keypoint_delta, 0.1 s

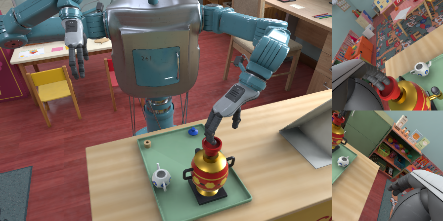R -275 373 724, 0 100 0, 9 0 -100, 96, tips 15 -12 123, 21 106 124, 4 106 125. L 136 463 499, 0 100 -1, 82 0 58, 75, tips 15 -2 125, 22 -92 125, 4 -91 125. Base. Camera 682, -2 61 79, 100 3 0

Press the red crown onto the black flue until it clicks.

L501511500503499502496499497t500500500i500500500m500500500 B500500500
